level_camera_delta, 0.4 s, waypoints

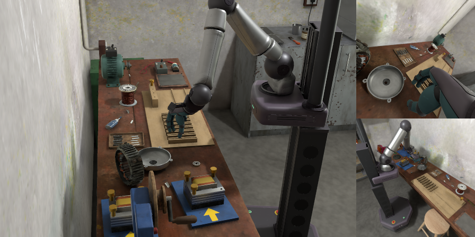R 3 838 1498, -5 100 2, -55 -4 83, 39, tips 15 20 124, 24 74 125, 7 74 126, -10 40 66, -21 39 59. Base. Camera 994, 1 46 89, 100 -2 0

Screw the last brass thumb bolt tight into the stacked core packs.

R472501651497491510501t500500500i500500500m500499500r500500500l500500500 B500500500
